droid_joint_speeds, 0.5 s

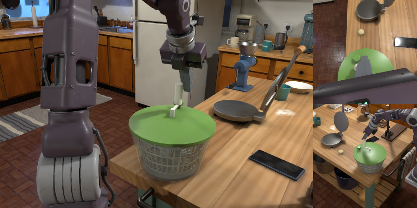R joints -45 17 -40 101 18 39 -12, 555 58 233, 46 8 -89, 17 -99 0, 0. Camera -73 -291 472, 74 55 -39, 60 -80 2

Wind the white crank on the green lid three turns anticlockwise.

[-0.51, -0.14, -0.02, 0.25, -0.47, -0.14, 0.74, 1.00]
